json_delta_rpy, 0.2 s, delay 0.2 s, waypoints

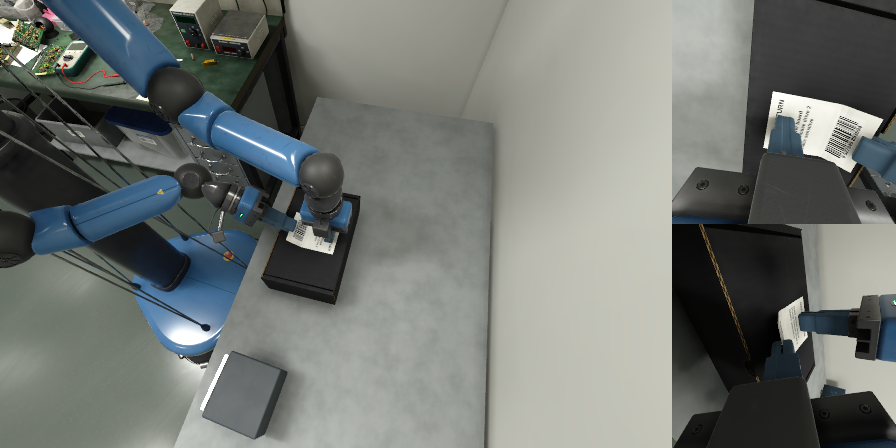R 525 86 101, 86 7 -50, 50 4 87, 0. L 618 94 92, 0 0 -100, -100 -8 0, 0. Base. Camera 758 -195 733, -19 44 -88, 94 33 -4

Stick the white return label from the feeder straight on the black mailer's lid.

{"right": {"position": {"x": 0.0, "y": 0.2, "z": 0.7}, "rotation": {"roll": -0.4, "pitch": 0.1, "yaw": 0.5}, "grip": 0.09}, "left": {"position": {"x": 0.0, "y": 0.2, "z": -2.8}, "rotation": {"roll": -0.2, "pitch": 0.1, "yaw": 0.0}, "grip": 0.01}, "base": {"forward": 0.4, "left": 0.0, "turn_left": 0.0}}
